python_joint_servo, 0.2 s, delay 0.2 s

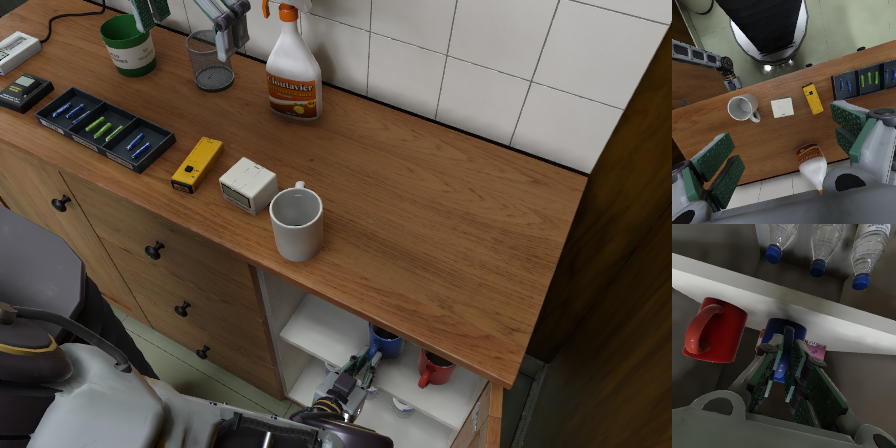R joints 26 32 -106 54 -59 -59 155, 483 -321 496, 93 -5 -37, 5 100 -1, 14. L joints 95 19 -80 94 -84 102 -103, 506 -35 1132, 0 0 -100, 0 100 0, 112. Torso joints 369. Camera 68 -484 1528, 53 30 -79, 48 -88 -1
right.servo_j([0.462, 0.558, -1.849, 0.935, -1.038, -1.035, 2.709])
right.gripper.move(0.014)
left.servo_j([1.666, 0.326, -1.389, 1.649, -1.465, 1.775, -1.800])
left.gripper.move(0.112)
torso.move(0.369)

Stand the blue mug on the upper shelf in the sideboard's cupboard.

right.servo_j([0.461, 0.554, -1.848, 0.930, -1.039, -1.037, 2.708])
right.gripper.move(0.038)
left.servo_j([1.660, 0.342, -1.393, 1.661, -1.474, 1.768, -1.807])
left.gripper.move(0.108)
